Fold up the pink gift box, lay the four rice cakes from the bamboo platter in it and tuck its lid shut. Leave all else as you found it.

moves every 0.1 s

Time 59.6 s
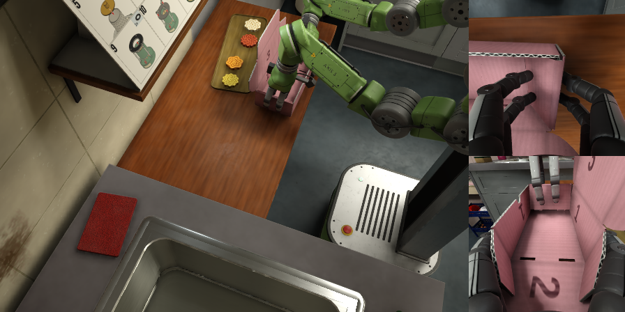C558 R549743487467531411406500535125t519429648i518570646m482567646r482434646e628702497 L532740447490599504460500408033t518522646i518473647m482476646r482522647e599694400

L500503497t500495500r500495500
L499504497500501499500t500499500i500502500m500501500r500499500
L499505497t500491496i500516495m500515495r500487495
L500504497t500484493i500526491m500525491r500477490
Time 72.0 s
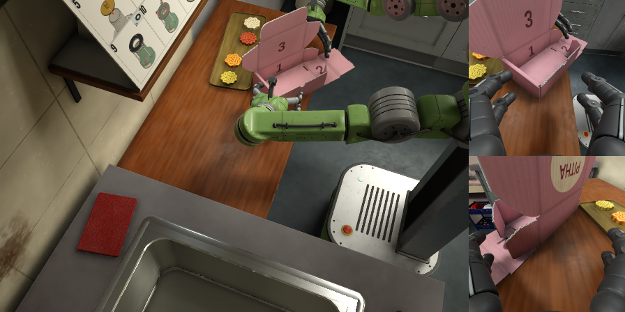C558 R556741504467531411406500535126t518411637i518589637m482589637r482411637e627696507 L532725438532550580594494466097t519556646i518443647m482444647r482556646e588676383

L476497508498503501500t500493500i500509500m500508500r500491500
L466497512497504502500t500494500i500511500m500505500r500495500
L462498515496505502500t500498500i500505500m500505500r500495500
L465497518496505502500t500499500i500504500m500505500r500495500
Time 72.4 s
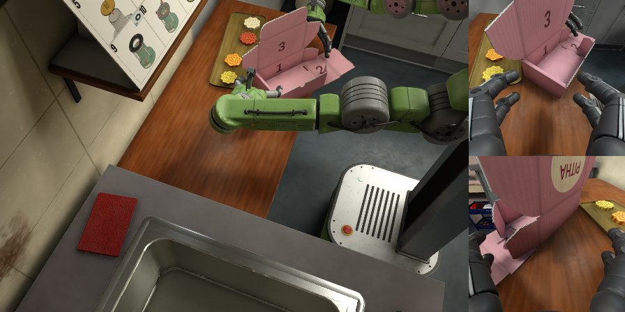C558 R556741504467531411406500535126t518411637i518589637m482589637r482411637e627695508 L517724444537554575591494459082t519550646i518452647m482451647r482549646e571672387

R500499499 L470497521496505503500t500499500
R500498498500502501500 L476497523497505503500t500497500
R499497496500504502500 L480496523497505503500t500496500r500499500
R498497494501505502500 L490497521498505502500t500495500i500508500m500508500r500492500
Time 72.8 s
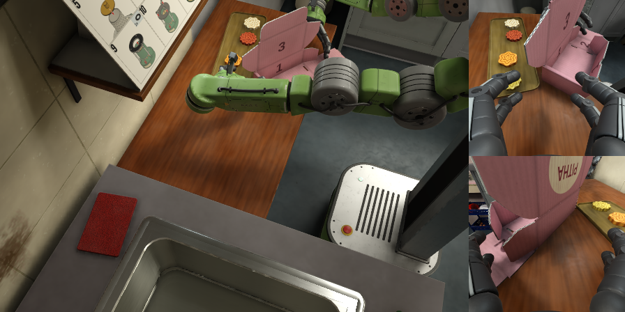C558 R555740503463531412408498539126t518411637i518589637m482589637r482411637e629696506 L508723453542558570588494452076t519547646i518454647m482454647r482545646e556665394

R495496493501505502500 L500498520499504501500t500499500i500501500m500501500r500500501
R495496493501505503500e503502495 L511500517499504501500t500499500i500499500m500499500r500502500e506523510
R495496494501506503500 L517500514500504501500e513528507
R497497494501505502500 L522501509501504500500e514518504
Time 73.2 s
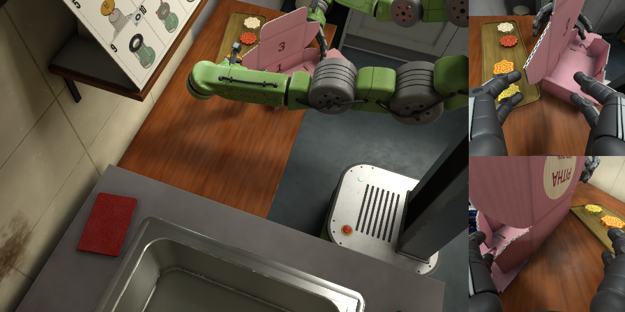C558 R552739501455531416411494546126t518411637i518589637m482589637r482411637e632697501 L512724460546559567584495447074t519545646i518455647m482455647r482545647e556670399

R498497495501504502500e507512492 L520500504502503499500e506503502
R499498497e504511495 L514501500e506505500
Re501505498 Le502504500
hold
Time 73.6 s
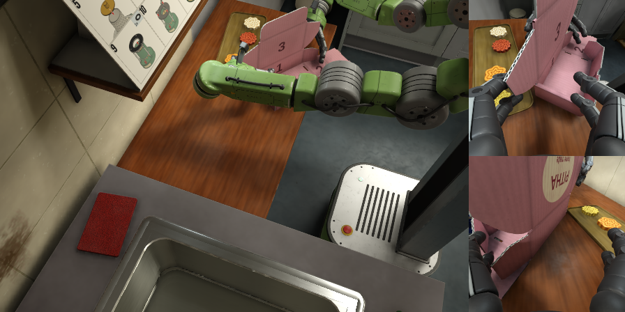C558 R551739500453531418412493548126t518411637i518589637m482589637r482411637e634700499 L516724461548558567583494445074t519545646i518455647m482455647r482546647e560672399

hold
R497499503 L503500494501499500500
R493499507501501499500 L506500488501497499500
R490499510 L508500483501496499500
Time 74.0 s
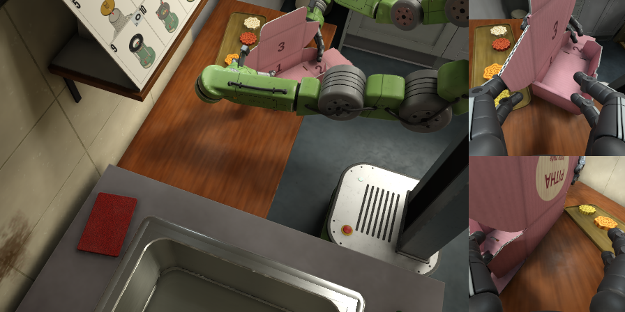C558 R549739502452532418413493548126t518411637i518589637m482589637r482411637e633699500 L517724458546557568585494447074t519545646i518455647m482455647r482546647e562674397

R488499511502501499500 L509500481502495499500
R485499512503501499500 L510500481502495499500
R484499511503501499500 L510500481502494499500
R481499509503501498500 L510500482502494498500
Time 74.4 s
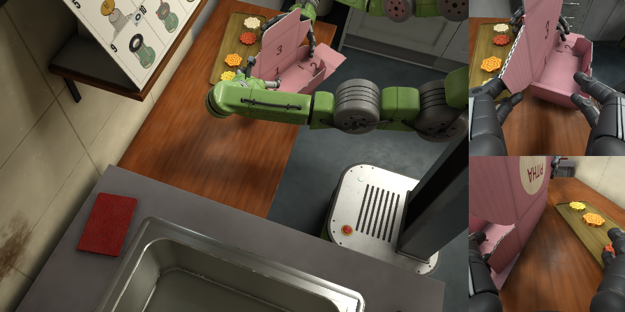C558 R542739507452535419413493549126t518411637i518589637m482589637r482411637e627696506 L521724450540554574589495455074t519545646i518455647m482455647r482546647e570678391

R479499508504501498500 L509500483503493498500
R479499506503500498500 L510500485503493499500
R481499504502500499500 L511500486502493499500
R483499503502501499500 L511500487501493499500
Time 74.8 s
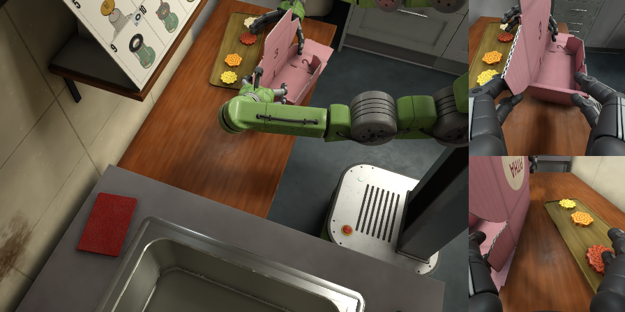C558 R533739510453539421413494548126t518411637i518589637m482589637r482411637e618691510 L525724444533551579593494465074t519545646i518455647m482455647r482546647e579683386

R485499502502501499500 L510500489501493499500
R487498501 L510500491501494499500
R490499500 L508500493501495500500
R494499500501500500500 L505500496
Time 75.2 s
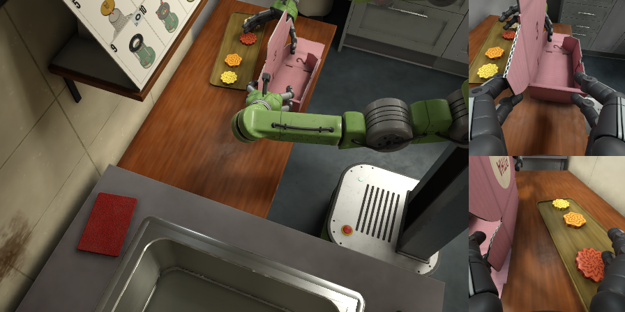C558 R528739510453540421413494549126t518411637i518589637m482589637r482411637e613687513 L528725441526550582596495473074t519545646i518455647m482455647r482546647e588686384

Re496496502 Le500506500
hold
hold
R508499499 L497499498t500503500i500497500m500497500r500502500
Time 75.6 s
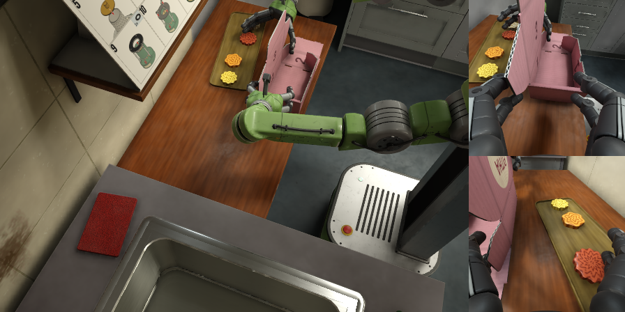C558 R527739510453540421413493549126t518411637i518589637m482589637r482411637e612686513 L528725441526550582596494473074t519545646i518455647m482455647r482546647e588687384

R515499500 L494501495t500508500i500492500m500491500r500508500
R520499508498499500500 L493504488503502500500t500513500i500487500m500486500r500513500
R523499515497498501500 L495507483505503501500t500514500i500484500m500483500r500516500
R524500509496497501500 L500513487507503501500t500515501i500482500m500483500r500517500
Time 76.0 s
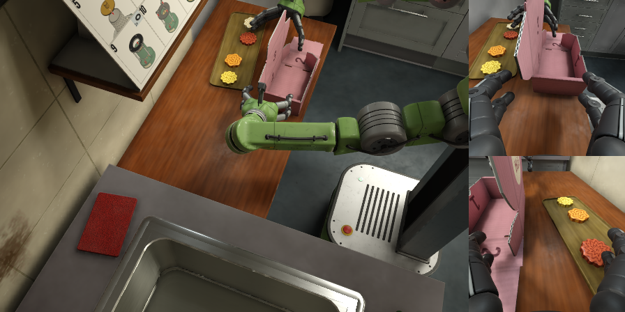C558 R536739514454538420412494548126t518411637i518589637m482589637r482411637e616687514 L525727436528546584595497470105t519561647i518439647m482438647r482561647e584687382

R524501497496496500500 L506519493507503500500t500518499i500482499m500483499r500518499
R527501488496495499500 L510524497508504500500t500515498i500485497m500485497r500515497
R531502484496494500500 L512527499508503500500t500510497i500491497m500491497r500509497
R533503482496494500500e515512489 L513525503507502499500t500506498
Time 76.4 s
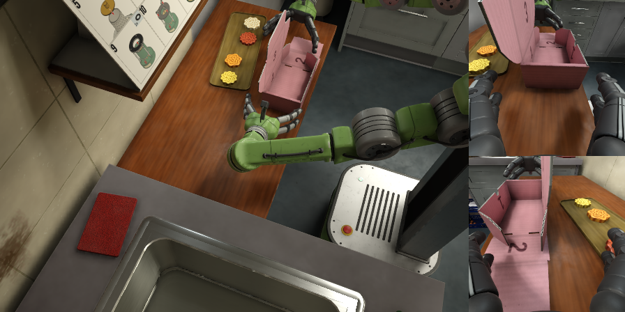C558 R548740510460534415409497541126t518411637i518589637m482589637r482411637e622691512 L529738435533536587594500465126t519578645i518422644m482422644r482578644e582690381

R531503484496494499500e514510489 L514521508505501499500t500503498
R525503487497495499500 L514516515503501499500t500501499
R518503490 L513511519502500499500t500499500
R510502491499498500500 L510505519
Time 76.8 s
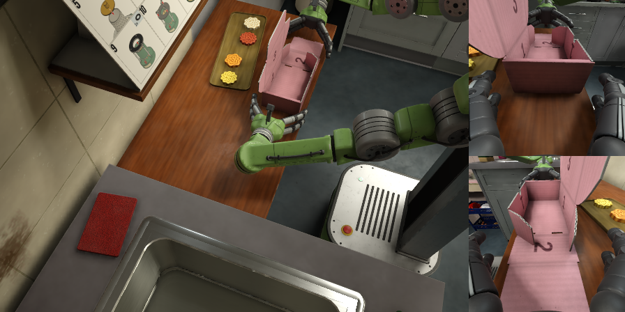C558 R557742505465531412407499537126t518411637i518589637m482589637r482411637e628694507 L534744442535531589593500464126t519580643i518421644m482421644r482579644e583694383

R504501491 L509501517
R500501489 L507499516
R498501488 L507499514
R499501492 L504499509
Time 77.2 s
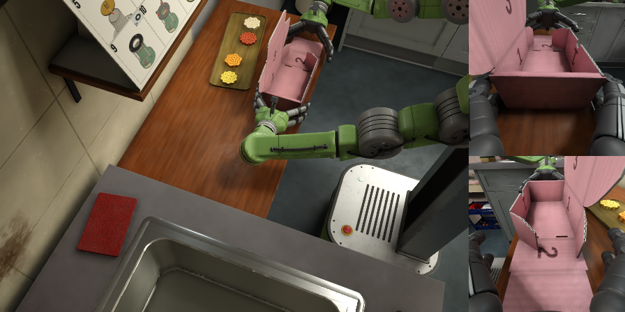C558 R557742500466531411407500536126t518411637i518589637m482589637r482411637e629696505 L537744449534531589593500464126t519580644i518421644m482421644r482579644e586695385

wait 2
R501499499
hold
Lt500496502i500504502m500504502r500496502
R500499499 Lt500491503i500509503m500509503r500491503
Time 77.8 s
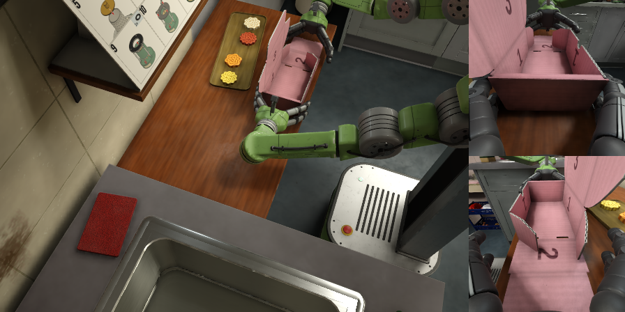C558 R557742500466531411407500536126t518411637i518589637m482589637r482411637e630696504 L537744449534531589593500464126t519579644i518421644m482421644r482579644e587695385

R500500498 Lt500488502i500513502m500513502r500487502
R499500496 Lt500491501i500510501m500510501r500490501
R499499495 Lt500507498i500499501m500511500r500489500
R499499495 Lt500505500i500508503m500507502r500493502
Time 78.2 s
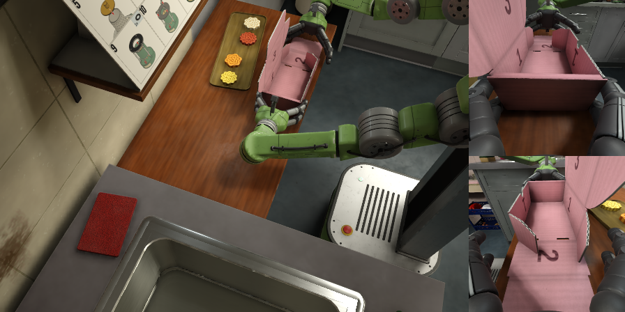C558 R556743499466531411407500536126t518411637i518589637m482589637r482411637e629696503 L537744449534531589593500464125t519571646i518430646m482434646r482567646e587695385

R499500496499500500500 Lt500492503i500525504m500520504r500480504
R499500496 Lt500476506i500541503m500533504r500465504
R499499497 Lt500473505i500538502m500537502r500458502
Lt500476505i500535502m500537502r500458502
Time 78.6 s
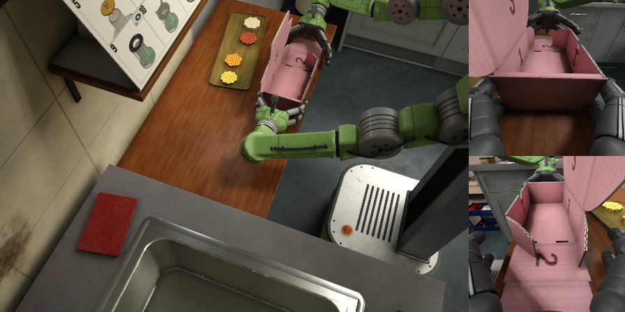C558 R555743497466530411407500536126t518411637i518589637m482589637r482411637e629697503 L537744449534531589593500464117t519569647i518437647m482436647r482566647e587695385

Lt500480505i500536502m500538502r500458502
Li500537502m500539502
hold
Rm500496504r500504504
Rm500487507r500513507
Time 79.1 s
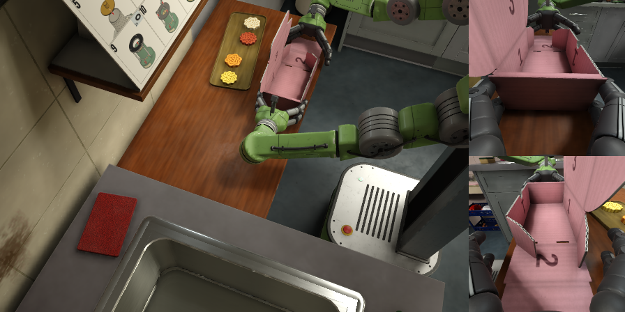C558 R555743497466530411407500536126t518411637i518589637m482588639r482413639e629697503 L537744449534531589593500464117t518570647i518436647m482436647r482565647e587695385

Rm500487507r500513507
Rm500486506r500514506
Rm500486505r500514505
Rm500486505r500514505
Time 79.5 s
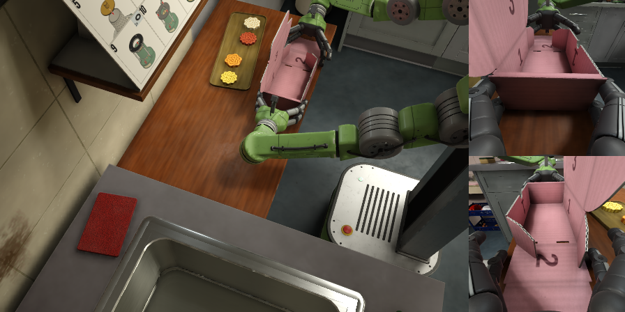C558 R555743497466530411407500536126t518411637i518589637m482569647r482431647e629697503 L537744449534531589593500464117t518569647i518436647m482436647r482565647e587695385

Rm500486504r500514504
Rm500486503r500514503
Rm500486502r500514502
Rm500486502r500514502
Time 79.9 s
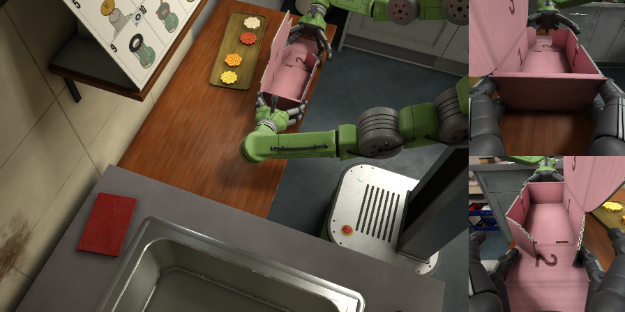C558 R555743497466530411407500536126t518411637i518589637m482554651r482448651e629697503 L537744449534531589593500464117t518570647i518436647m482436647r482565647e587695385

Rm500486501r500514501
Rm500486501r500514500
Rm500486500r500514500
Rm500486500r500514499
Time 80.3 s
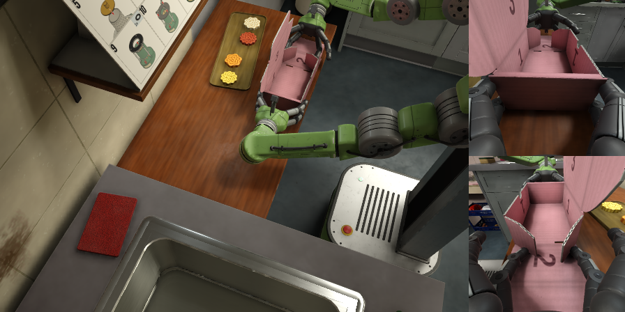C558 R555743497466530411407500536126t518411637i518589637m482543652r482464651e629697503 L537744449535531588593500463117t518570647i518436647m482436647r482565647e586695385

Rm500486499r500514498
R501499498m500486499r500514498
R500498495m500486499r500514497
R499497491m500486498r500511497
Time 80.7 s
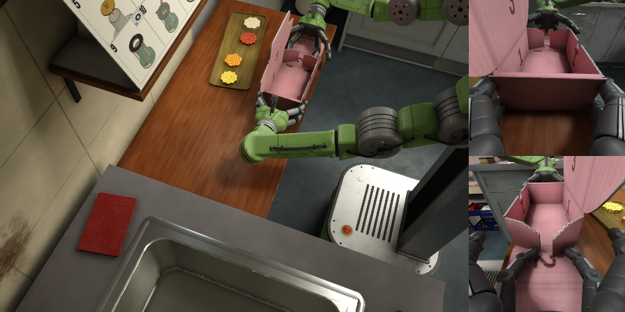C558 R555742496466530411407500536126t518411637i518589637m482533651r482480649e629697502 L537744449535531588593500463117t518570647i518436647m482436647r482565647e586695385

R497497485m500486498r500505498
R494498479m500486497r500497498
R492498475m500489497r500494499
R491499473500500500500m500495497r500494498
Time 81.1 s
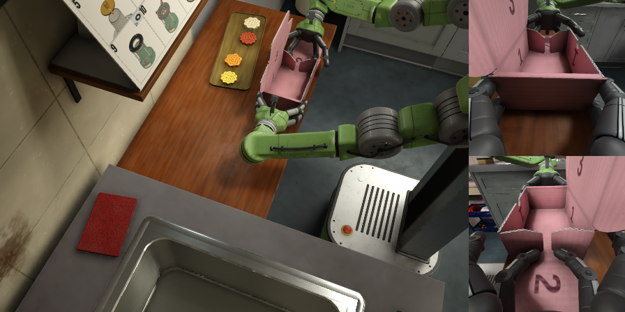C558 R552742488466531411407500536126t518411637i518589637m482517647r482481646e631698498 L537744449535531589593500464117t518570647i518436647m482436647r482565647e586695385

R491499476m500502498r500493499
R493499481500500500500m500506499r500492501
R497499489m500506499r500493503
Rm500508499r500498502
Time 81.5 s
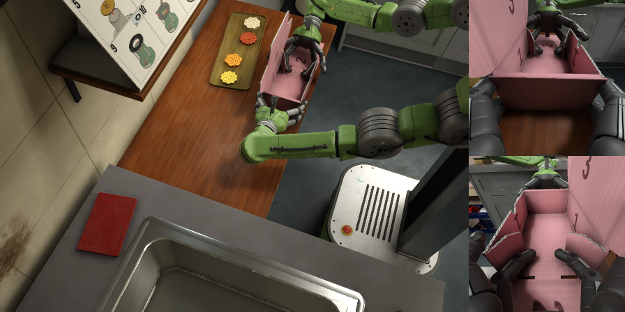C558 R550742481466531411407500536126t518411637i518590637m482520645r482474647e631699494 L536744449534531589593500464118t518570647i518436647m482436647r482565647e586695385

R501499498
hold
hold
Ri500501500m500502500r500496500
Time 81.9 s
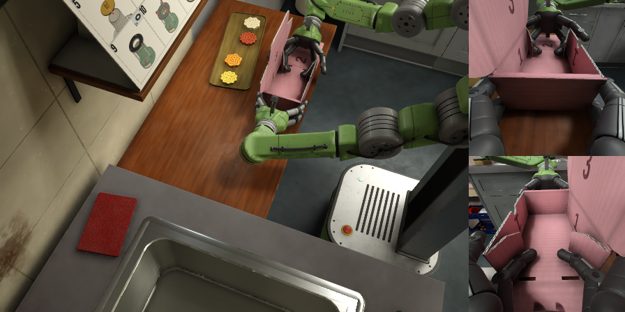C558 R550742481466531411407500536126t518411637i518590636m482523644r482476647e631700494 L537744449534531589593500464118t518570647i518436647m482436647r482565647e587695385

Ri500501500m500509500r500490500 Li500536502m500538501
Ri500499500m500510500
Rm500510501r500488501
Rm500512501r500487501
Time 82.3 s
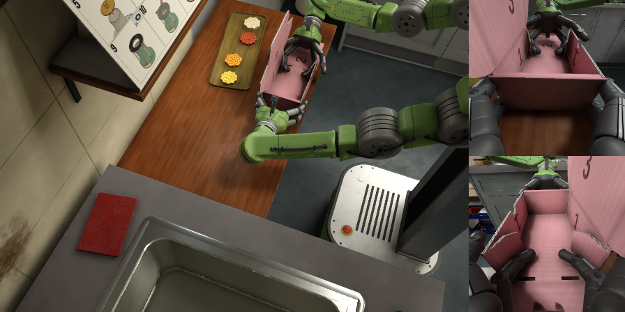C558 R550742481466531411407500536126t518411637i518590636m482525644r482473647e631700494 L537744449534531589593500464118t518570647i518436647m482436647r482565647e586695385

Rm500513502r500486502
hold
hold
hold
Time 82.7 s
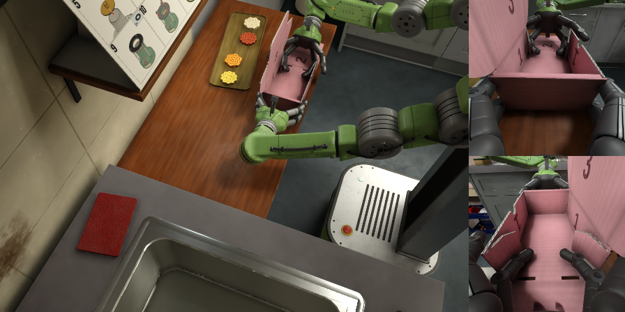C558 R550742481466531411407500536126t518411637i518590636m482528646r482471648e631700494 L537744449534531589593500464118t518570647i518436647m482436647r482565647e586695385

hold
R505499511
R510499523
R514499534m500507498r500494498
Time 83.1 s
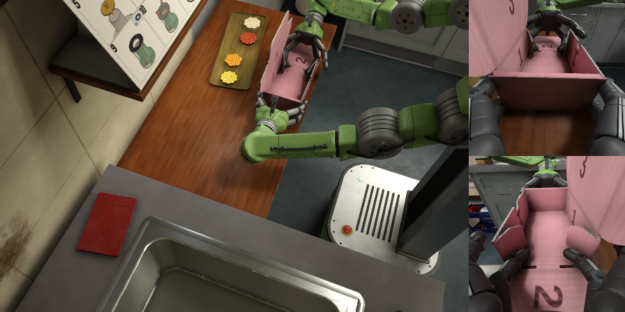C558 R552742487466531411407500536126t518411637i518590636m482535646r482464649e631699496 L537744449534531589593500464117t518569647i518436647m482436647r482565647e587695385

R515500538m500505497r500495497
R514500535m500504499r500496498
R512499528m500502501r500499499
R508499516m500500502
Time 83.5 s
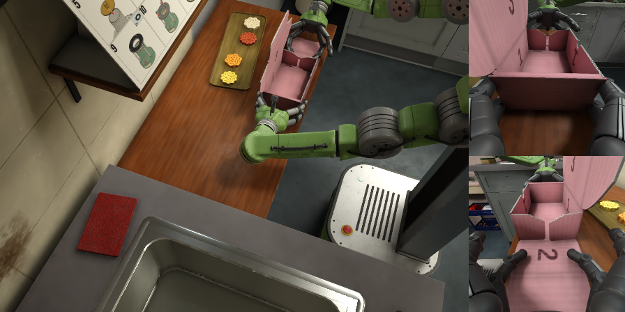C558 R557742501466531411407500536126t518411637i518590636m482539645r482461646e629695505 L537744449534531589593500464117t518569647i518436647m482436647r482565647e587695385

Rm500499502r500502500
hold
hold
Lr499458501
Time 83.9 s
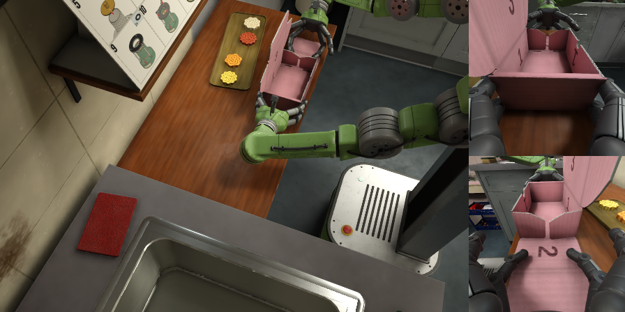C558 R557742502466531411407500536126t518411637i518590636m482538646r482462646e629695505 L537744449534531589593500464117t518569647i518436647m482436647r482565647e587695385

Rt500523510i500496504m500491500r500509500
Rt500520510i500489506m500491501r500508501
Rt500521508i500487506m500491500r500508500
Rt500522505i500487506m500491500r500509500
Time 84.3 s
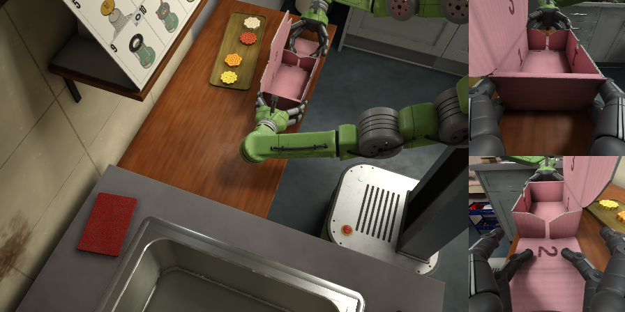C558 R557742502466531411407500536126t518435647i518579642m482529647r482471647e629695505 L537744449534531589593500464117t518569647i518436647m482436647r482565647e587695385

Rt500522505i500486505
Rt500522503i500486505
Rt500522500i500486504
Rt500518498i500486503
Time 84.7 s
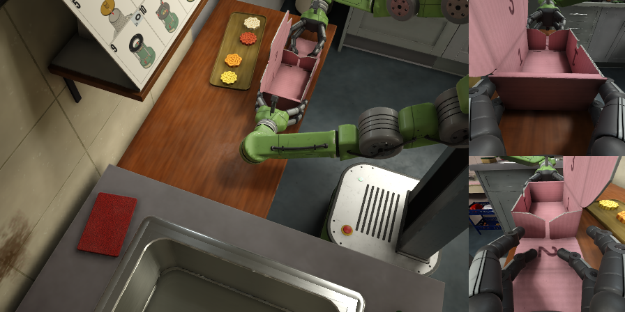C558 R557742502466531411407500536082t518465651i518562648m482523647r482477646e629695505 L537744449534531589593500464117t518569647i518436647m482436647r482565647e587695385

Rt500514497i500486502
Rt500510497i500486502
Ri500486501
Ri500486500
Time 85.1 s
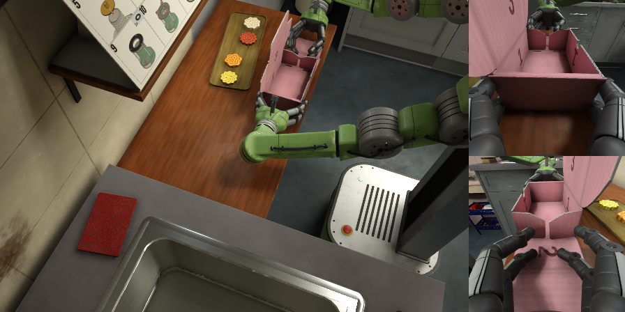C558 R557742502466531411407500536052t518477647i518545650m482523647r482477646e629695505 L537744449534531589593500464117t518569647i518436647m482436647r482565647e587695385

Ri500486500
Ri500497498
Ri500487498
Ri500488498
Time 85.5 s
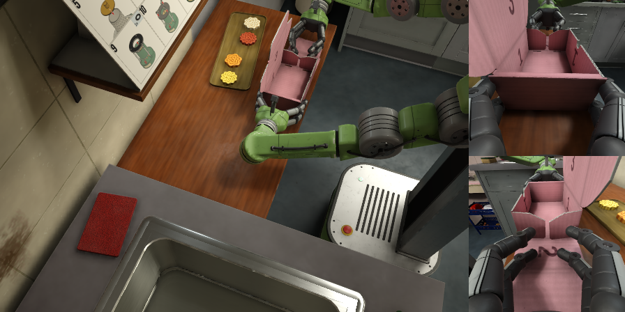C558 R557742502466531411407500536039t518477647i518532648m482523647r482477646e629695505 L537744449534531589593500464117t518569647i518436647m482436647r482565647e587695385

Ri500488498
hold
Lt501479504i499535502m499538501r499457501
hold
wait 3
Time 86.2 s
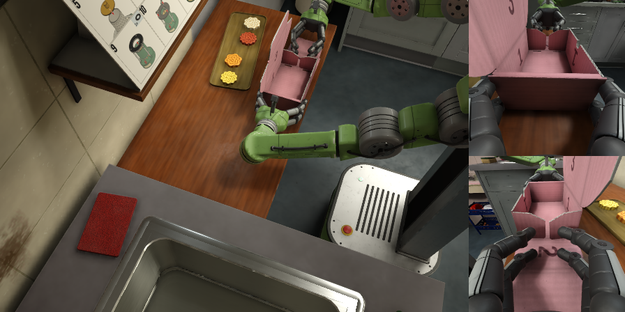C558 R557742502466531411407500536030t518477647i518523646m482523647r482477646e629695505 L537744449534531589593500464116t519568647i518436647m482436647r482565647e587695385

R506492501507497508500
R513485502514494516500
R519480503520491522500e520508483 Le499499500
R522479503523489526500
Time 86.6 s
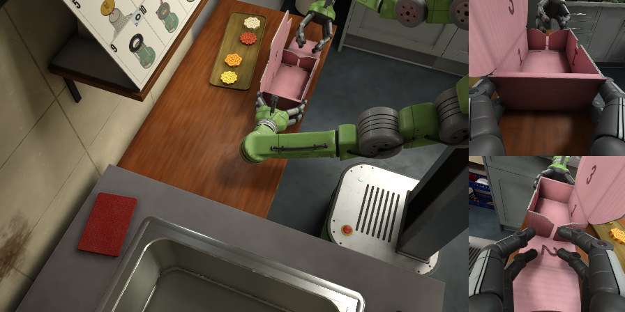C558 R563736503465542416408470523030t518477647i518523646m482523647r482477646e635697501 L537744449534531589593500464116t519568647i518436647m482436647r482565647e587695385

R524482504523488528500 L501498499500500498500
R526486504522488529500 L500497500499500496500
R527494503521487530500 L498495501497500493500
R529501503519485532500 L497493501496500490500
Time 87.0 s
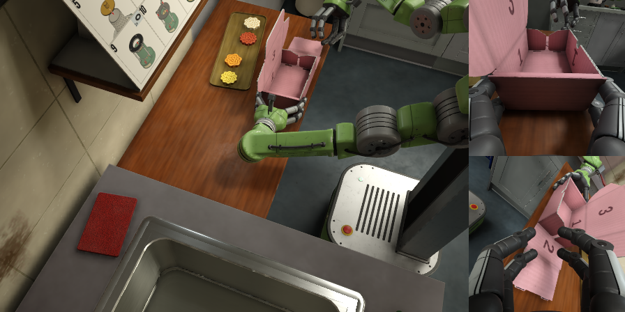C558 R574732505458551425429430492030t518477647i518523646m482523647r482477646e645700492 L536742449537531588593492464116t519568647i518436647m482436647r482565647e585694386

R530508503519483533500 L497492501495500487500
R530512502519483532500 L497491502495500487500
R523513501515486526500 L498492501495500488500
R515513501510490517500 L498494500496500491500
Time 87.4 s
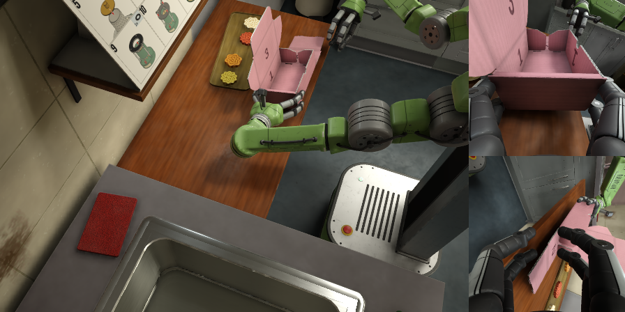C558 R584737506453550428467414462030t518477647i518523646m482523647r482477646e653705486 L535739450542530586590472466116t519568647i518436647m482436647r482565647e579690387

R504513503505494509500 L499496500498500495500
R495512504
R488507505
R485502505
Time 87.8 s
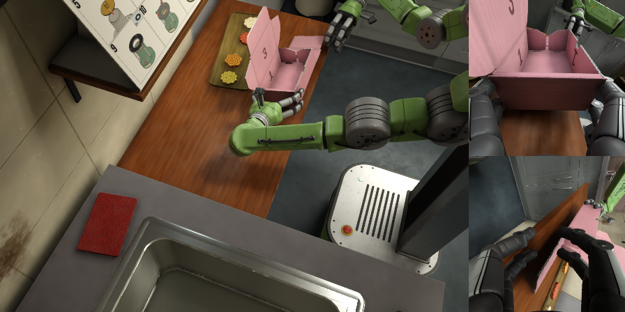C558 R581741508453550427473413458030t518477647i518523646m482523647r482477646e651707488 L535739450543530585589469466116t519568647i518436647m482436647r482565647e578689387

R483500506
R483500506
R488499504
hold
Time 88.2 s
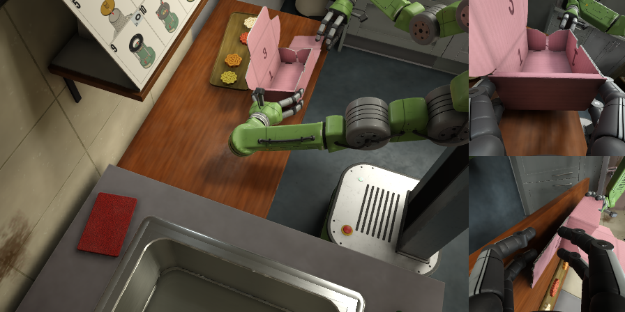C558 R575741511453550427473413458030t518477647i518523646m482523647r482477646e648707492 L535739450543530585589469466116t519568647i518436647m482436647r482565647e578689387

R501499500
hold
hold
hold
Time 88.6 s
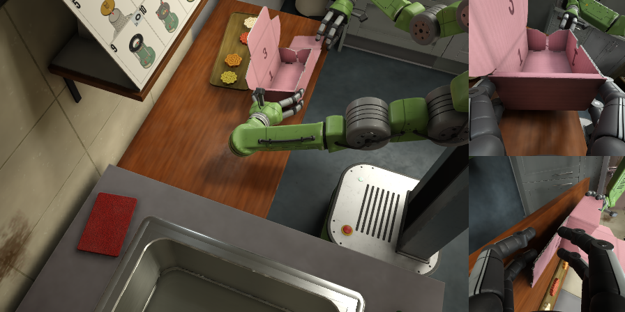C558 R575741511453550427473413458030t518477647i518523646m482523647r482477646e648707492 L535739450543530585589469466116t519568647i518436647m482436647r482565647e578689387

R498493499500497506500 L502502499502500504500
R494485499500495512500 L504505498504500509500
R491480499499495513500 L505507498506500514500
R489477498496495511500 L506508498507500516500
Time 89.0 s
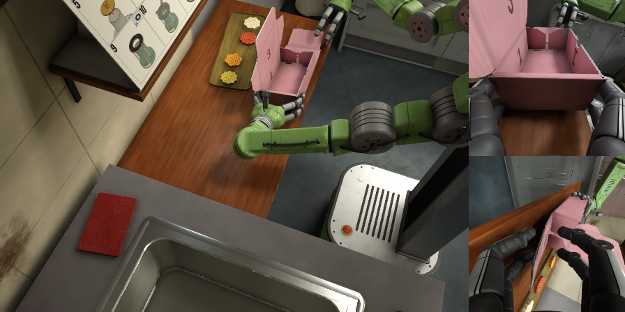C558 R572735510451542424489410458030t518477647i518523646m482523647r482476647e647706494 L536741449538530587592485464116t519568647i518435647m482435647r482565647e581692386

R482470494493495509500 L506508498506500515500
R475465488491495507500r500502500 L505507498504500512500
R473468481490496505500r500504500 L503504499502501507500
R475476474490497503500t500501499r500503500 L501501499
